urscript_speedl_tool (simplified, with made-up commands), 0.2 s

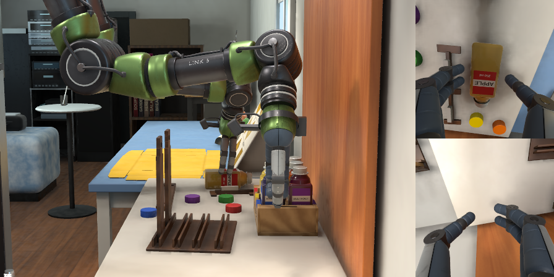R 117 264 1095, 1 100 7, 9 -7 99, 32, tips 0 -25 145, 12 24 147, -12 24 146. L 45 363 1836, -13 99 -1, -8 0 100, 68, tips 0 43 145, 12 -42 147, -12 -42 147. Base. Camera 425, 0 15 99, 100 0 0

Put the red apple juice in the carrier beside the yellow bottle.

right: speedl(in_tool([0.000, 0.000, 0.000, 0.00, 0.00, 0.00]), a=5)
right: rq_move(191)
right: set_thumb([0.000, 0.000, 0.000])
right: set_index([0.000, 0.000, 0.000])
right: set_middle([0.000, 0.000, 0.000])
left: speedl(in_tool([-0.001, -0.001, 0.047, 0.00, 0.00, 0.00]), a=5)
left: rq_move(118)
left: set_thumb([0.000, 0.000, 0.000])
left: set_index([0.000, 0.000, 0.000])
left: set_middle([0.000, 0.000, 0.000])
set_base([0.000, 0.000, 0.00])
